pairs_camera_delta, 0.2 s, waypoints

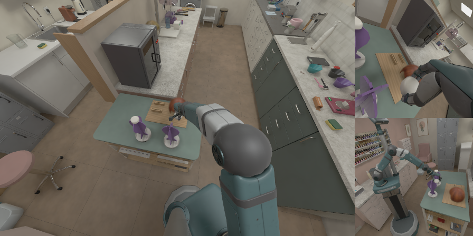R 4 -21 795, 0 53 85, -26 -82 51, 48, tips 17 16 125, 21 78 125, 5 79 126. Base. Head 63 57. Camera 970, 0 -54 -84

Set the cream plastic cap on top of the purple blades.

position x=-9 y=+9 z=-10 rotation rx=+0.0 ry=-0.5 rz=-0.8 grip=-15 thumb thumb_x=+4 thumb_y=+43 thumb_z=-15 index index_x=-1 index_y=-29 index_z=-8 middle middle_x=+1 middle_y=-17 middle_z=-4 | base forward=+0 left=+0 turn_left=+0.0
